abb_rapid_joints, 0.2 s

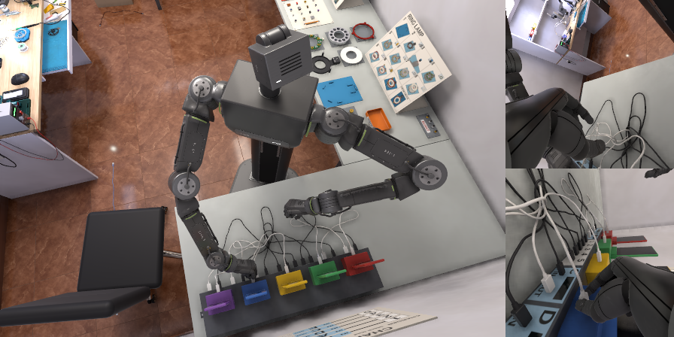R joints 70 3 -123 46 4 34 20, 554 96 889, 48 44 -76, -58 81 11, 1, tips 16 30 104, 14 49 106, 6 38 53, -8 36 47, -19 35 43. L joints 79 83 -115 142 71 -30 -48, 299 177 1009, 34 -5 -94, 15 99 0, 16, tips 12 -20 105, 13 -59 105, 5 -37 62, -8 -34 55, -18 -32 50. Torso joints 858. Base. Camera 585 119 2103, -36 -12 -93, -30 95 -1
T_ROB_R: MoveAbsJ [69.8,3.1,-122.7,46.0,4.0,34.1,19.9], vmax, fine, tool0;
T_ROB_R: g_MoveTo 0.6;
T_ROB_R: Set_thumb [16.2,29.9,104.2];
T_ROB_R: Set_index [13.8,48.5,105.7];
T_ROB_R: Set_middle [5.6,37.6,53.2];
T_ROB_R: Set_ring [-8.4,35.6,46.7];
T_ROB_R: Set_little [-18.7,35.3,42.6];
T_ROB_L: MoveAbsJ [78.7,83.1,-115.1,142.3,70.6,-29.5,-48.2], vmax, fine, tool0;
T_ROB_L: g_MoveTo 15.6;
T_ROB_L: Set_thumb [12.3,-19.8,104.8];
T_ROB_L: Set_index [12.5,-59.4,105.0];
T_ROB_L: Set_middle [5.5,-36.7,62.2];
T_ROB_L: Set_ring [-8.2,-34.2,55.2];
T_ROB_L: Set_little [-17.7,-32.5,49.9];
Set_torso [858.0];
Set_base [0.0,0.0,0.0];

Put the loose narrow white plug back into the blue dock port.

T_ROB_R: MoveAbsJ [69.2,0.8,-123.2,41.0,3.5,36.7,20.3], vmax, fine, tool0;
T_ROB_R: g_MoveTo 0.0;
T_ROB_R: Set_thumb [15.2,60.9,88.2];
T_ROB_R: Set_index [20.5,15.3,84.8];
T_ROB_R: Set_middle [5.6,37.6,52.2];
T_ROB_R: Set_ring [-8.5,35.7,46.6];
T_ROB_R: Set_little [-18.4,35.3,42.5];
T_ROB_L: MoveAbsJ [78.8,82.9,-115.0,141.9,71.3,-29.4,-48.7], vmax, fine, tool0;
T_ROB_L: g_MoveTo 15.7;
T_ROB_L: Set_thumb [12.0,-19.2,104.3];
T_ROB_L: Set_index [12.5,-59.1,105.0];
T_ROB_L: Set_middle [5.4,-36.7,61.8];
T_ROB_L: Set_ring [-8.3,-34.4,55.3];
T_ROB_L: Set_little [-17.2,-32.5,49.3];
Set_base [0.1,0.0,0.0];
